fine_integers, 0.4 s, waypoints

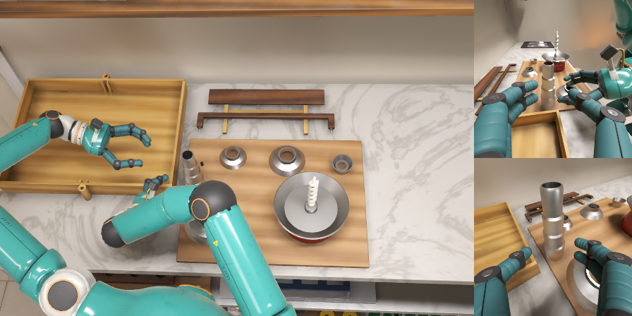R 439 143 978, 84 -25 -48, -28 -96 0, 66, tips 0 -42 145, 12 41 146, -12 41 146. L 477 243 1051, 5 -96 -26, -100 -5 -1, 46, tips 0 32 145, 12 -31 146, -12 -31 146. Base. Camera -143 -283 2282, 46 20 -86, 28 -96 -7
43942,14349,97772,25569,-3577,15180,6592,0,-4205,14528,1152,4097,14618,-1152,4097,14618,47728,24307,105067,14391,-13811,11169,4618,0,3223,14517,1151,-3113,14638,-1152,-3096,14619,0,0,0

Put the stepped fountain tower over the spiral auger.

47518,13028,96167,25541,-3622,15286,5517,0,-3405,14528,1151,3297,14618,-1152,3297,14618,47737,24299,105067,14391,-13809,11168,4637,0,3231,14514,1151,-3121,14632,-1152,-3078,14610,-2,0,0
